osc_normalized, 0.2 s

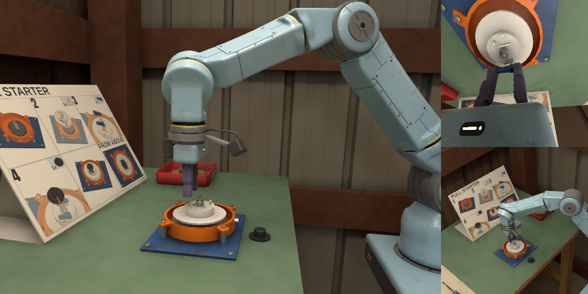R 589 217 87, 0 0 -100, 0 100 0, 29. Base. Camera 445 793 275, 15 -97 -18, -99 -15 3

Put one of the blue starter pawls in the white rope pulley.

[0.000, 0.000, -0.045, 0.000, -0.001, 0.028, 1.00, 0.000, 0.000, 0.000]
